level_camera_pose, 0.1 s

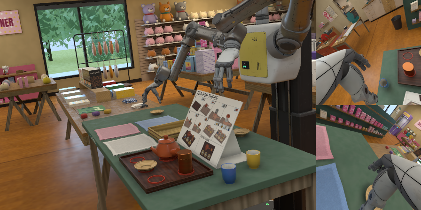R -97 476 2282, -2 100 0, -85 -2 53, 104, tips 8 -14 131, 25 113 135, 7 117 133, -11 117 129. L 233 239 1288, -1 100 0, 53 1 85, 77, tips 11 -4 134, 26 -97 135, 7 -98 135, -11 -43 71. Base. Camera 593, -2 21 98, 99 11 0
R476619821498600500415498553104t500500500i500500500m500500500r500500500 L558560572499600500553501585077t500500500i500500500m500500500r500500500 B500500500

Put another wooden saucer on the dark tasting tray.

R478620832498600501421498561104i500504498 Lm500501500
